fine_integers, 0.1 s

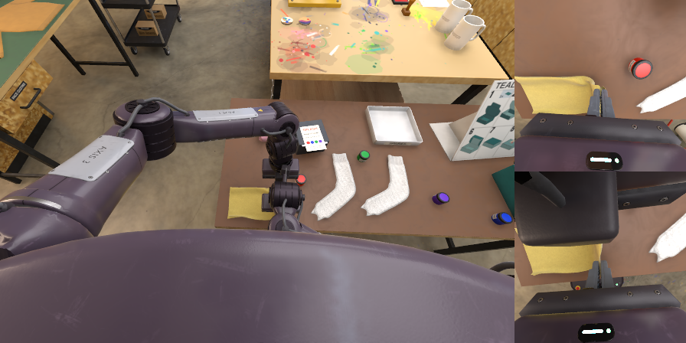R 324 -60 65, 16 -2 -99, -1 -100 2, 3. L 409 -62 66, -12 -7 -99, 0 -100 7, 2. Base. Camera 118 1 737, 45 2 -89, 5 -100 0
32353,-5976,6507,31084,-55,2506,331,40857,-6189,6589,30666,-74,-1844,205,0,0,0

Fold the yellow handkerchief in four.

32264,-4090,7735,30832,-22,2435,0,40847,-4367,7653,30368,-97,-1885,43,2,-5,1
